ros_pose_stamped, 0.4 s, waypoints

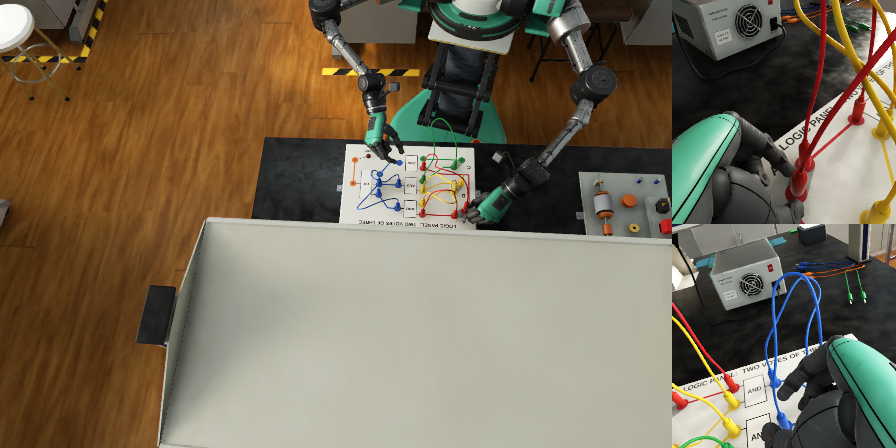R 645 -94 151, 20 72 -67, 96 -27 0, 12, tips 16 28 124, 15 66 125, 6 43 74, -10 40 66, -21 39 60. L 713 147 56, -6 -53 -85, -98 17 -4, 11, tips 14 -28 123, 18 -65 127, 6 -44 74, -10 -40 65, -21 -39 59. Base. Camera 1373 78 1396, -34 -20 -92, -33 94 -8
right_pose: {position: {x: 0.6447, y: -0.0939, z: 0.1512}, orientation: {x: -0.728, y: -0.552, z: -0.325, w: 0.245}}
right_gripper: {position: 0.0118}
right_thumb: {thumb_x: 0.0158, thumb_y: 0.0278, thumb_z: 0.1238}
right_index: {index_x: 0.0150, index_y: 0.0663, index_z: 0.1251}
right_middle: {middle_x: 0.0061, middle_y: 0.0430, middle_z: 0.0740}
right_ring: {ring_x: -0.0099, ring_y: 0.0399, ring_z: 0.0656}
right_little: {little_x: -0.0215, little_y: 0.0389, little_z: 0.0596}
left_pose: {position: {x: 0.7125, y: 0.1468, z: 0.0558}, orientation: {x: 0.613, y: -0.739, z: 0.191, w: 0.201}}
left_gripper: {position: 0.0112}
left_thumb: {thumb_x: 0.0136, thumb_y: -0.0281, thumb_z: 0.1234}
left_index: {index_x: 0.0177, index_y: -0.0650, index_z: 0.1267}
left_middle: {middle_x: 0.0062, middle_y: -0.0436, middle_z: 0.0741}
left_ring: {ring_x: -0.0097, ring_y: -0.0399, ring_z: 0.0649}
left_little: {little_x: -0.0214, little_y: -0.0391, little_z: 0.0589}
base: {forward: 0.0000, left: 0.0000, turn_left: 0.000}

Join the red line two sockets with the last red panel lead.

right_pose: {position: {x: 0.6447, y: -0.0938, z: 0.1512}, orientation: {x: -0.728, y: -0.552, z: -0.325, w: 0.245}}
right_gripper: {position: 0.0115}
right_thumb: {thumb_x: 0.0155, thumb_y: 0.0270, thumb_z: 0.1240}
right_index: {index_x: 0.0149, index_y: 0.0658, index_z: 0.1250}
right_middle: {middle_x: 0.0059, middle_y: 0.0434, middle_z: 0.0737}
right_ring: {ring_x: -0.0099, ring_y: 0.0399, ring_z: 0.0651}
right_little: {little_x: -0.0208, little_y: 0.0391, little_z: 0.0590}
left_pose: {position: {x: 0.7100, y: 0.1448, z: 0.0659}, orientation: {x: 0.613, y: -0.739, z: 0.191, w: 0.201}}
left_gripper: {position: 0.0098}
left_thumb: {thumb_x: 0.0143, thumb_y: -0.0286, thumb_z: 0.1240}
left_index: {index_x: 0.0160, index_y: -0.0646, index_z: 0.1261}
left_middle: {middle_x: 0.0062, middle_y: -0.0436, middle_z: 0.0742}
left_ring: {ring_x: -0.0098, ring_y: -0.0396, ring_z: 0.0660}
left_little: {little_x: -0.0215, little_y: -0.0391, little_z: 0.0590}
base: {forward: -0.0002, left: 0.0000, turn_left: 0.000}
